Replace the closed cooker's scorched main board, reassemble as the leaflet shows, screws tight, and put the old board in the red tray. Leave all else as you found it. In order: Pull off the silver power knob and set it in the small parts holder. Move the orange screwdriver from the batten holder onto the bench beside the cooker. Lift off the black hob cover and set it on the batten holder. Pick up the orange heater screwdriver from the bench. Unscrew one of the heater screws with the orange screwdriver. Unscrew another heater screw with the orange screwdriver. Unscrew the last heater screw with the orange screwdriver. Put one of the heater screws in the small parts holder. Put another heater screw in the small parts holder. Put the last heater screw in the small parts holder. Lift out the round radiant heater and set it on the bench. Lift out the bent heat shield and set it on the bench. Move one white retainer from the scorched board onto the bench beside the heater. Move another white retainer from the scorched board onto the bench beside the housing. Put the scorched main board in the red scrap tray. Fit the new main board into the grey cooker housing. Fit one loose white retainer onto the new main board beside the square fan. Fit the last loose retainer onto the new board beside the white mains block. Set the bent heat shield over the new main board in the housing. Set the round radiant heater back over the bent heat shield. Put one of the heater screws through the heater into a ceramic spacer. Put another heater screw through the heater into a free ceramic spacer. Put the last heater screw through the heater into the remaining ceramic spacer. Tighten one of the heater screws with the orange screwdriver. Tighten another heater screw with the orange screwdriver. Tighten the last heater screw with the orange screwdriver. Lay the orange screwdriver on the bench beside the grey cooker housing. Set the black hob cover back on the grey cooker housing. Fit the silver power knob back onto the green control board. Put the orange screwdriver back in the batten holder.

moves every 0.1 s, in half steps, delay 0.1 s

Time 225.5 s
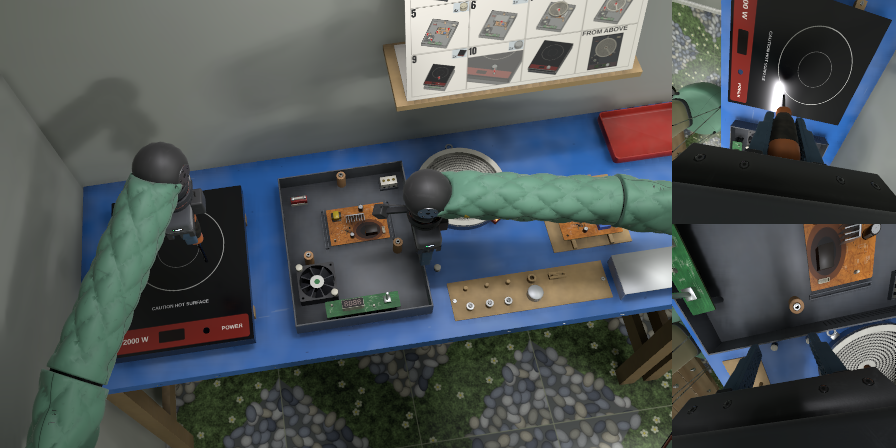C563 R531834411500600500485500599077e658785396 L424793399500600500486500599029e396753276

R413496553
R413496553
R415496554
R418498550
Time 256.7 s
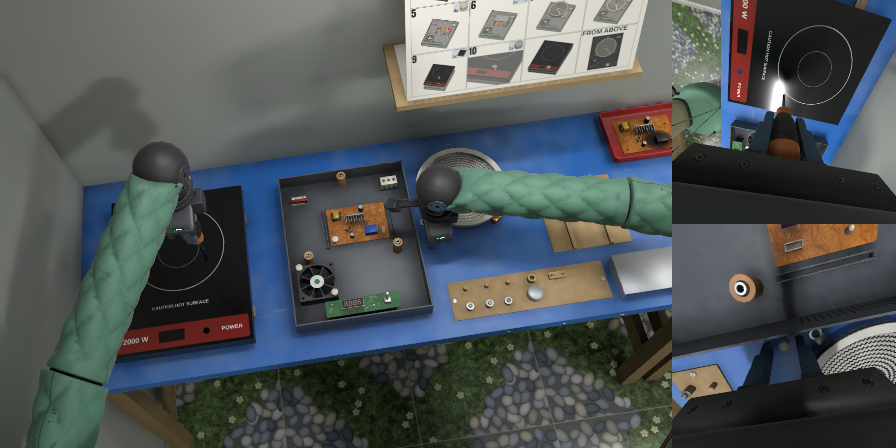C563 R540851421500600500485500599032e664786394 L424793399500600500486500599029e397753276

hold
hold
R504498498500500500468
hold
hold
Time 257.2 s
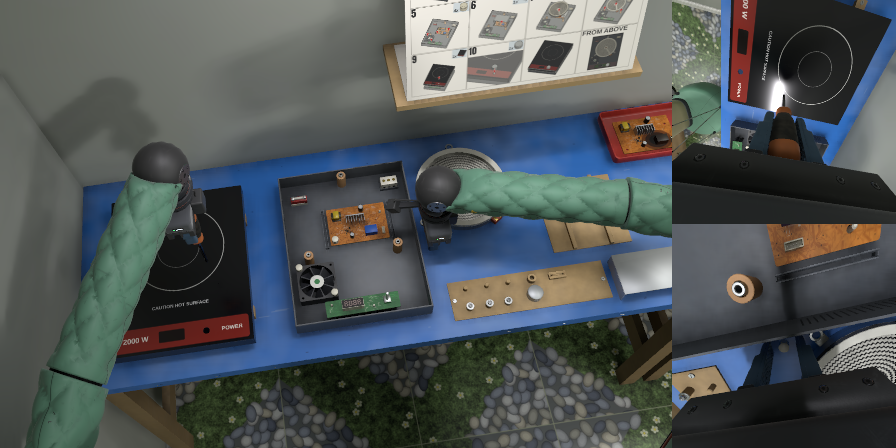C563 R540851421500600500485500599032e663787394 L424793399500600500486500599029e396753276

hold
hold
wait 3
R499464498
R495434498
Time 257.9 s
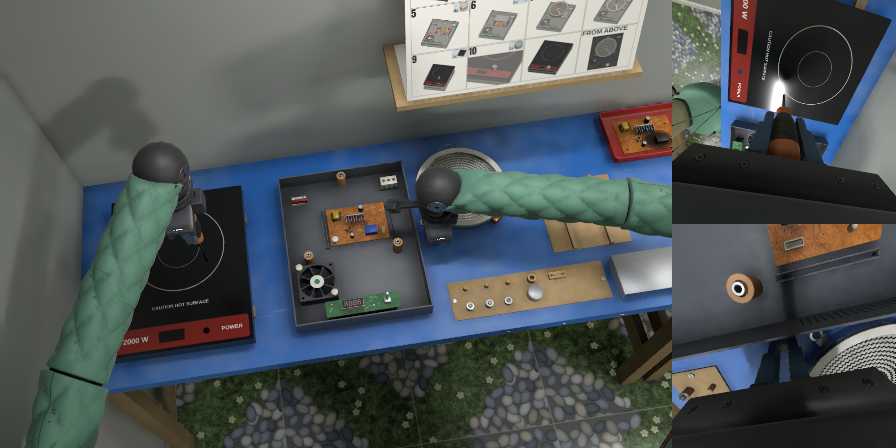C563 R540851421500600500485500599013e663787394 L424793399500600500486500599029e396753276

R479422502
R462436504
R434458507
R411476509
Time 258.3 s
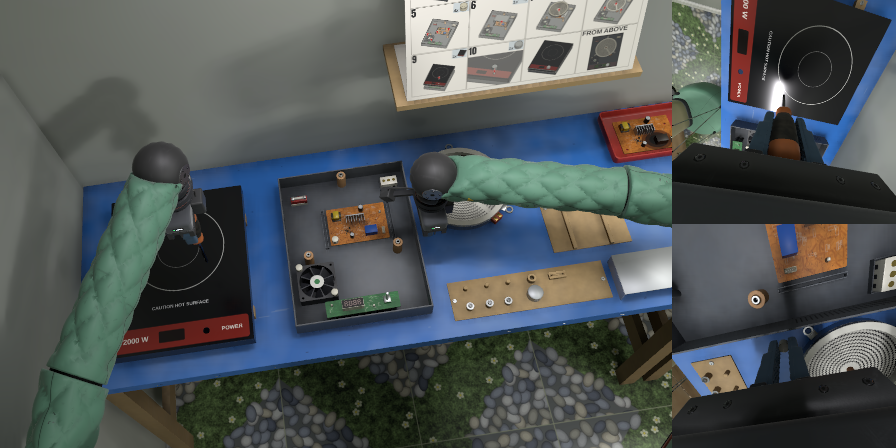C563 R535838421500600500485500599013e660782397 L424793399500600500486500599029e396753276

R403498509
R416510511e401510499
R448516531
R478516549
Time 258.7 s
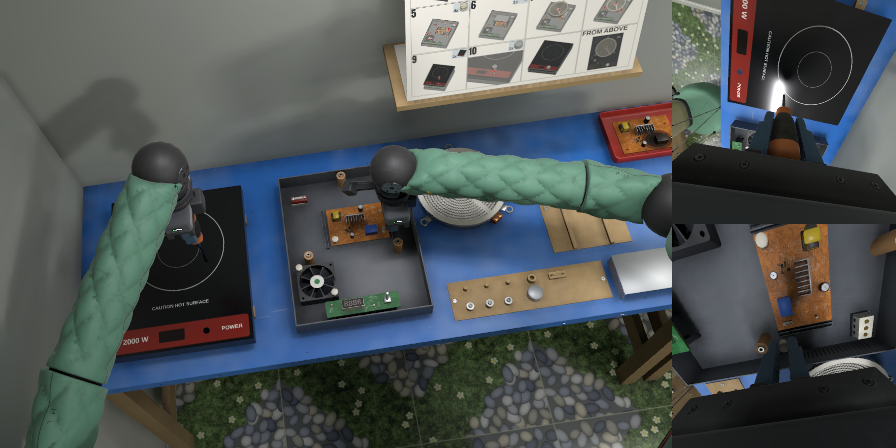C563 R517837424501600499485501599013e641781399 L424793399500600500486500599029e397753276

R495508561
R498502555
R498496532
R498496510
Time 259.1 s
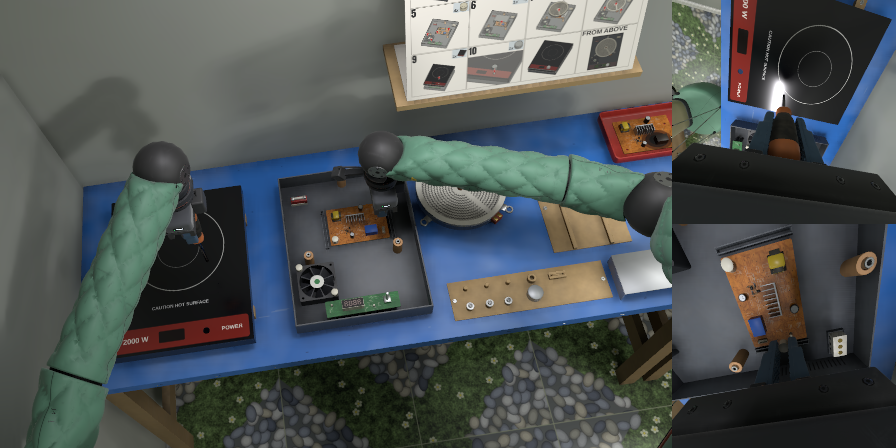C563 R513840435501600500485501599013e635780399 L424793399500600500486500599029e397753276

hold
R504496498
R504500498
R504514498
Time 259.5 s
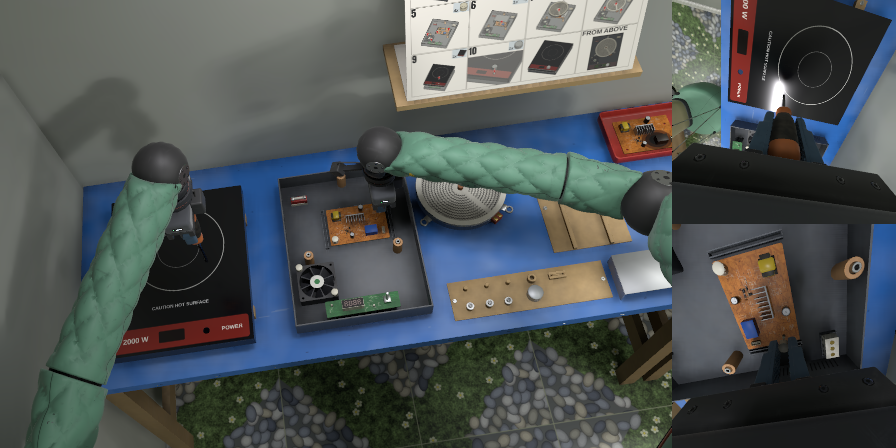C563 R513840437501600500485500599013e634779399 L424793399500600500486500599029e396753276

R501526497
R501526497
R501518497
hold
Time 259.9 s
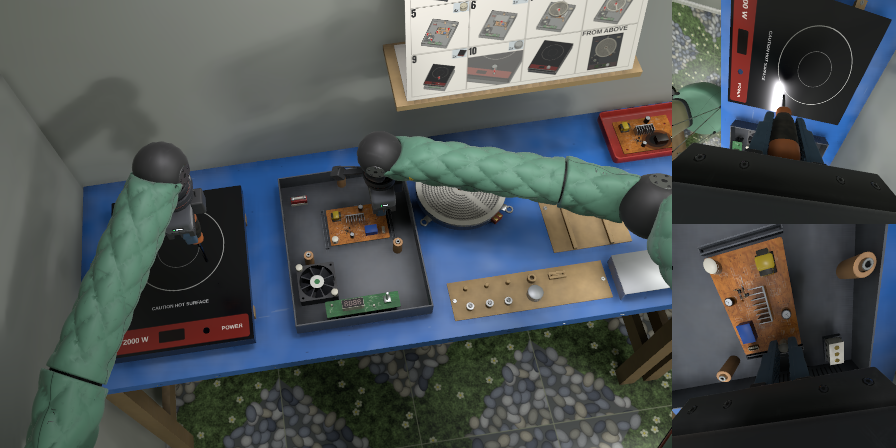C563 R512844436501600500485500599013e634781398 L424793399500600500486500599029e396753276

hold
R502498499
hold
hold
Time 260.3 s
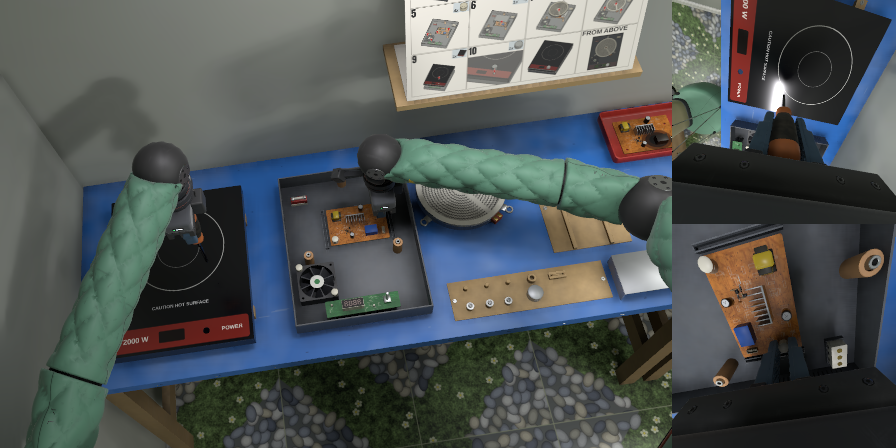C563 R513846436501600500485500599013e634781398 L424793399500600500486500599029e396753276

hold
R502504499
R502510499
R501514497
R502516499
hold
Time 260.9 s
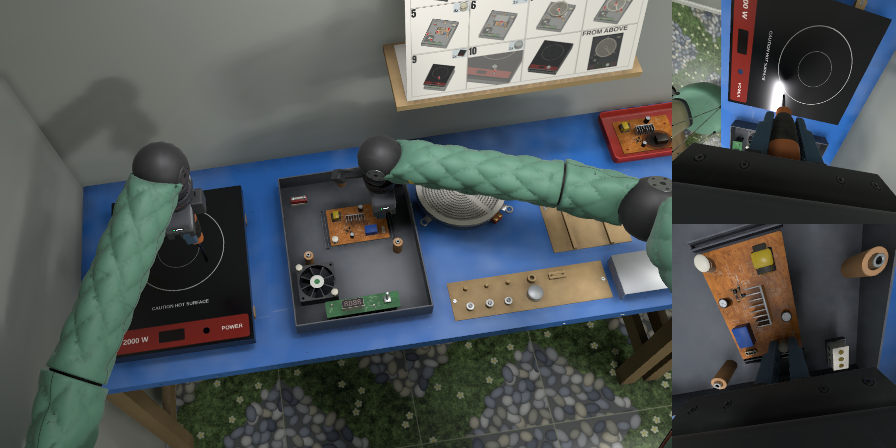C563 R513847437501600500485500599013e633782398 L424792399500600500486500599029e396753276

hold
hold
hold
hold
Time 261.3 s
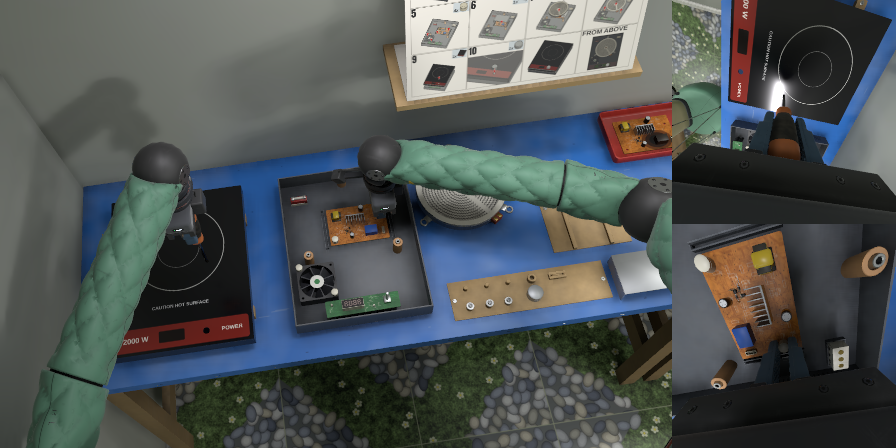C563 R513847437501600500485500599013e633782398 L424793399500600500486500599029e397753277

hold
R501506497
R501496497
R501494497
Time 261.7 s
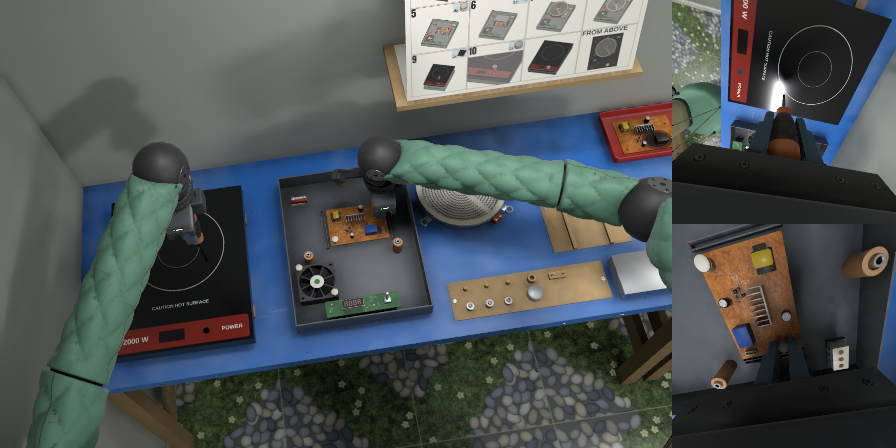C563 R513847437501600500485500599013e633782398 L424793399500600500486500599029e397753277

hold
hold
hold
hold
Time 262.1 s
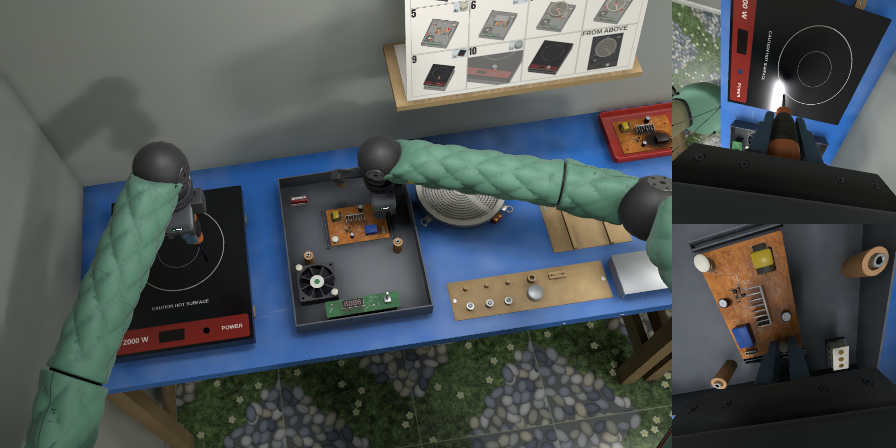C563 R513847437501600500485500599013e633782398 L424793399500600500486500599029e396753276

hold
R501494497500500500519
hold
hold
hold
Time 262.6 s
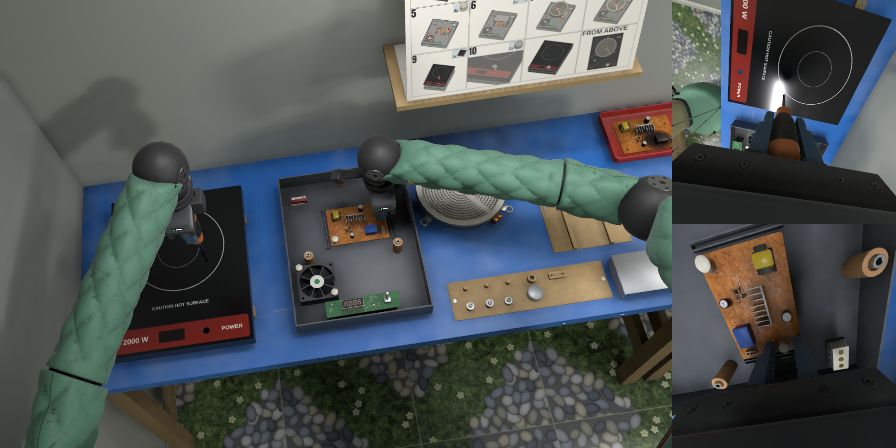C563 R512846436501600500485500599032e633782398 L424793399500600500486500599029e396753276

R504492498
R504476500
R503458496
R505460475
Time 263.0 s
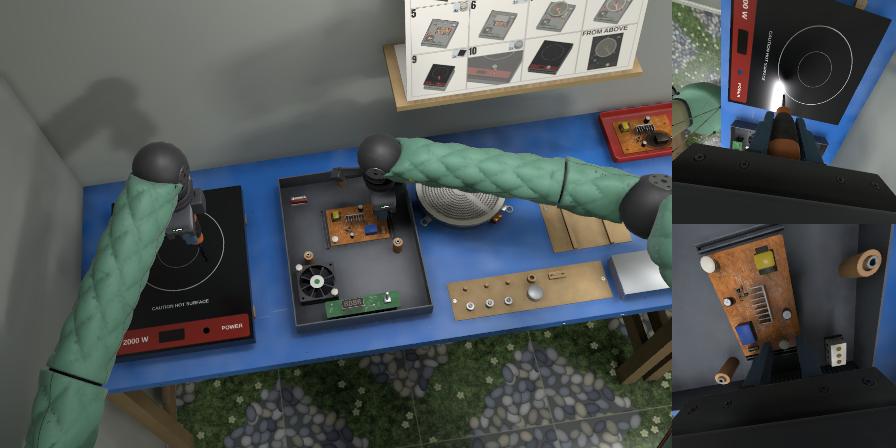C563 R513843436501600500485500599032e634781398 L424793399500600500486500599029e396753276

R508474449e504512494
R510478436e507516492
R518472442500500500540
R542470459500500500540
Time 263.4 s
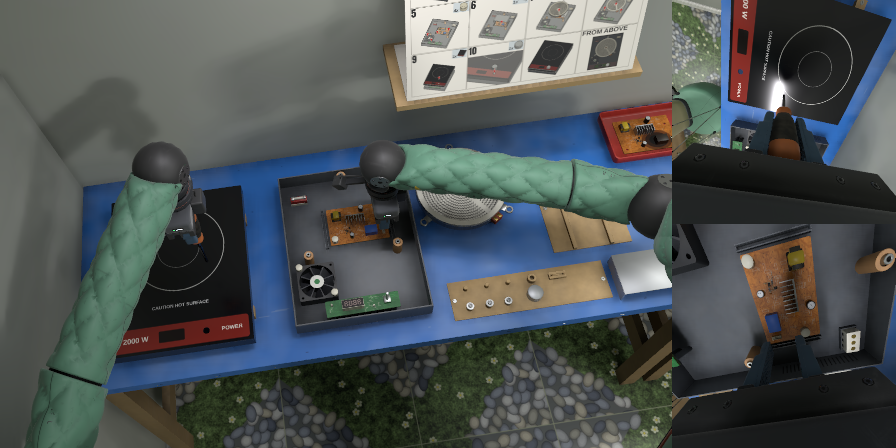C563 R514838427500600500485500599032e637781398 L424793399500600500486500599029e396753276

R571474473500500500540
R596484481498500501540
R606494480498500501540
R611498480500500500526
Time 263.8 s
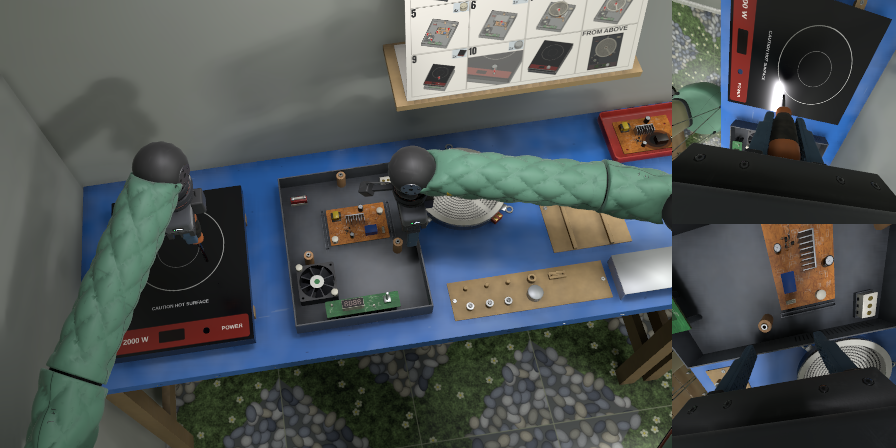C563 R529834421500600500485500599090e652781398 L424793399500600500486500599029e397753276

R612498477
R607498477
R610498478
R611498480
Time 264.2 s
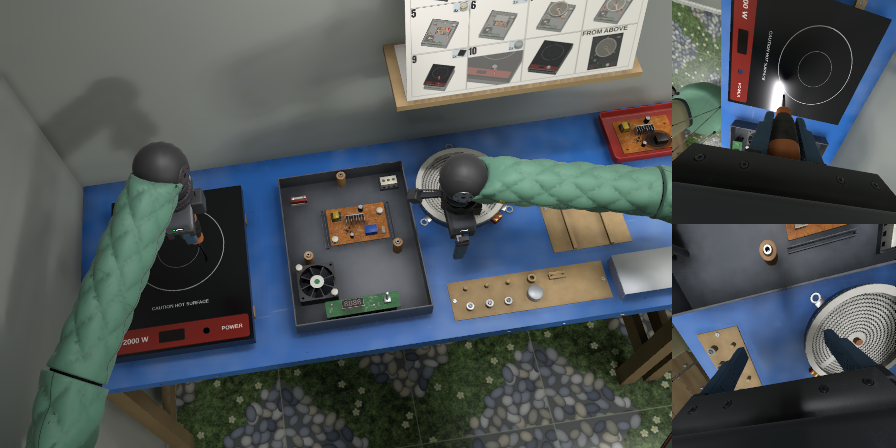C563 R552834416500600501485499599106e674780395 L424793399500600500486500599029e396753276

R611498480
R612498477
R610498478
R610498478497502499500
